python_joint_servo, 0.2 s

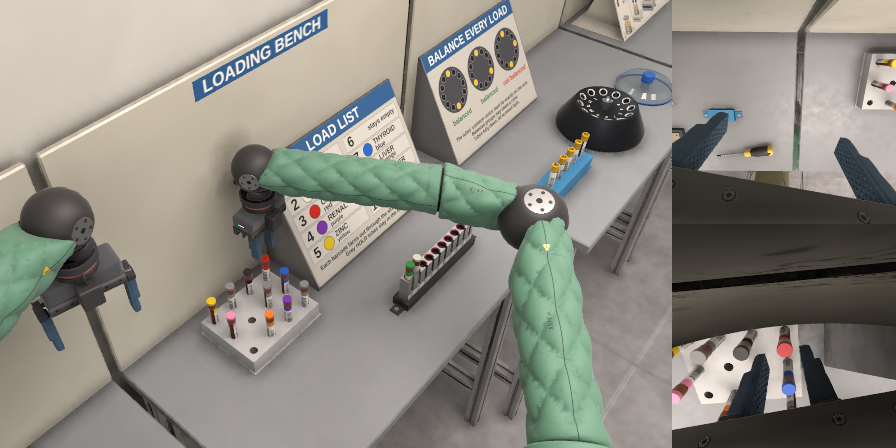R joints 110 42 -104 87 104 -89 22, 877 -268 138, 0 0 -100, 35 -94 0, 33. L joints 122 35 -97 98 -63 98 -117, 732 100 329, 0 0 -100, 0 -100 0, 110. Torso joints 522. Camera 20 192 1142, 57 -43 -70, -60 -80 0
right.servo_j([1.913, 0.737, -1.821, 1.512, 1.819, -1.562, 0.383])
right.gripper.move(0.033)
left.servo_j([2.132, 0.613, -1.689, 1.702, -1.099, 1.713, -2.045])
left.gripper.move(0.110)
torso.move(0.522)

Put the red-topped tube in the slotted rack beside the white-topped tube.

right.servo_j([1.905, 0.743, -1.823, 1.521, 1.813, -1.553, 0.403])
